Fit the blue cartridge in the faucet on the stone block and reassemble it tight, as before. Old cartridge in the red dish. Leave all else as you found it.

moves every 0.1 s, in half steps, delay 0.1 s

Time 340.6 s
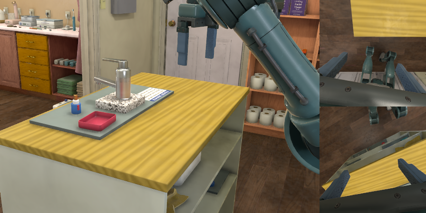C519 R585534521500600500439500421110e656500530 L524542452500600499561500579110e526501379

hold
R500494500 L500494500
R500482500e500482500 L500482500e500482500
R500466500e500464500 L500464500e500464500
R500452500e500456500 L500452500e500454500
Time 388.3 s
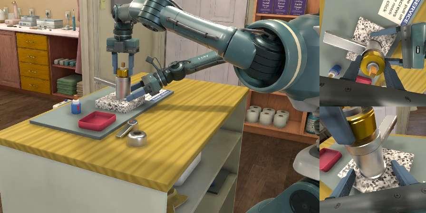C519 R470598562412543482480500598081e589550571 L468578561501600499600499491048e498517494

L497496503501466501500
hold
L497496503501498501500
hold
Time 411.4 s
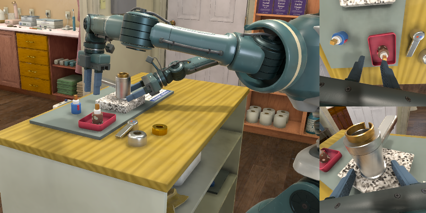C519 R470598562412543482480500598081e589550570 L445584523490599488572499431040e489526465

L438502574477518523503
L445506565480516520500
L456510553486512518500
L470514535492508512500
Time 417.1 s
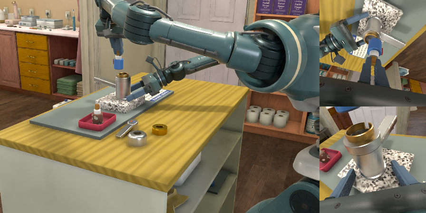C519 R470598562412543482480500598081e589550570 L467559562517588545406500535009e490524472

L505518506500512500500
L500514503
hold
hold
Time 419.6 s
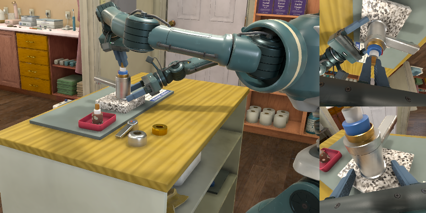C519 R470598562412543482480500598081e589550570 L469570563520588544409499542009e489529472

hold
L497504503
L497504503500500500500
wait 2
L497504500500500500521
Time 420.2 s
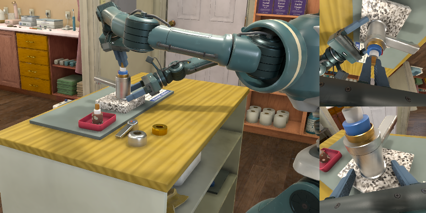C519 R470598562412543482480500598081e589550570 L469570563520588544409499542009e489529472

hold
hold
L497502503
hold
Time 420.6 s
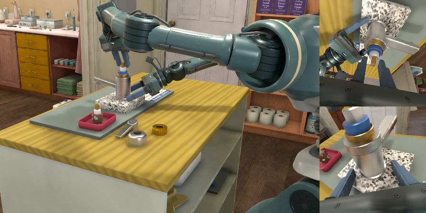C519 R470598562412543482480500598081e589550570 L469570563520588544409499542030e489529471

L497500503499500499500
L497496500
L497484500
L499472499499496499506
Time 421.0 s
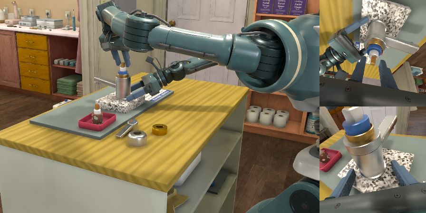C519 R470598562412543482480500598081e589550570 L469569563520588543409500542030e489528472

L503468495497482500500
L508470485494466502516
L512480471489444502500
L517492458484424501513
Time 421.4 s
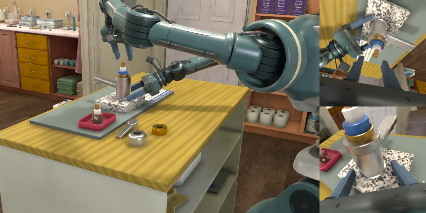C519 R470598562412543482480500598081e589550570 L471562560511589543403500525046e489523466

L523500450483408499500
L526504445482402495512e509468468
L529510442484400491500e508472482
L533516441485400489504e506478489
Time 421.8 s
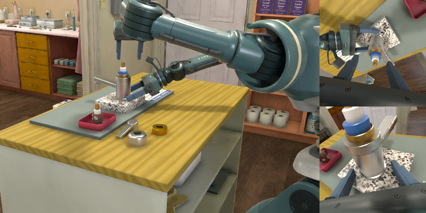C519 R470598562412543482480500598081e589550570 L476561549486594530409500459067e490517458

L538528434487400485500e505486488
L544542429488402484500
L547556423491406484500
L548566422495408483500
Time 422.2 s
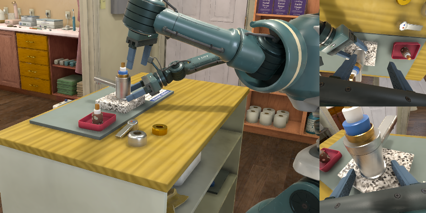C519 R470598562412543482480500598081e589550570 L485568534481598508460500408070e491517454

L550572421498408480500
L553574421500410482500e502532445
L550574426502414485500e506534441
L546572435505422485500e511538440
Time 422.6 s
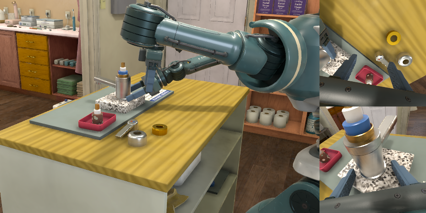C519 R470598562412543482480500598081e589550570 L497583516492600498525500403070e491524442

L535568450505438488500
L523558466503456492500
L512544481502474496500
L503530492
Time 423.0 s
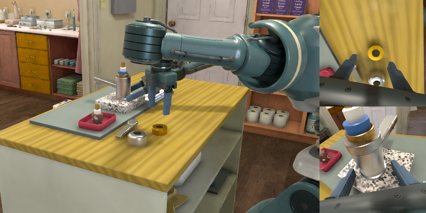C519 R470598562412543482480500598081e589550571 L504596506500600499562500422070e493531433

L499518499
hold
hold
hold
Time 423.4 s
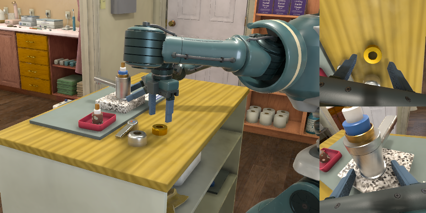C519 R470598562412543482480500598081e589550571 L504599505500600500564500423070e493531433

hold
hold
L497500503
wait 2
L499510499500498500497
L499520499500498500494
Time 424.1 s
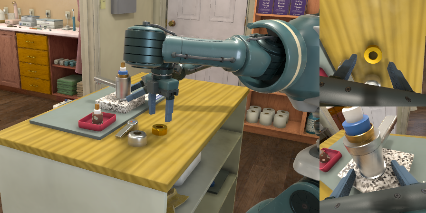C519 R470598562412543482480500598081e589550571 L504599506500600500564500423070e493531433

L499534499
L497544500
L497544500
L497538500
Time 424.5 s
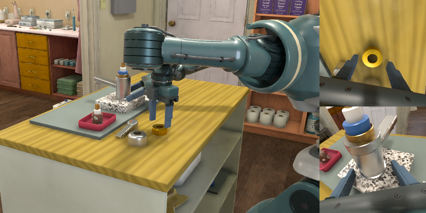C519 R470598562412543482480500598081e589550571 L504606505500600500564500424064e492533434

L497524500
L499514501
hold
hold
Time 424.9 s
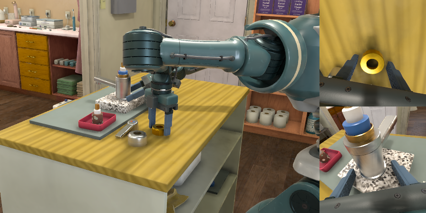C519 R470598562412543482480500598081e589550571 L504611505500600500565500424064e492534435

L499500501500502497460
L499500501500502497460
L496502501500500500460
L496502501500500500460
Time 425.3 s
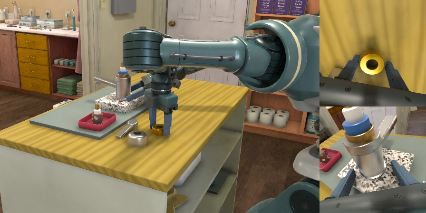C519 R470598562412543482480500598081e589550571 L504611505501600500564500423050e492534435

L499502501500500500490
L499502501500500500490
L499502501500500500490
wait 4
L497494500
L499482501
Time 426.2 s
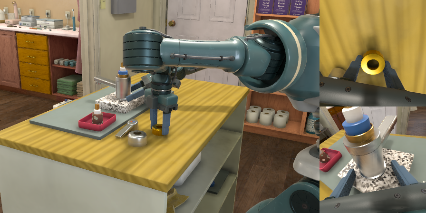C519 R470598562412543482480500598081e589550571 L504610505500600500564500423048e492534434

L495462507500498500500
L491446514499494499500
L481432527499488499500
L472426541500482500500
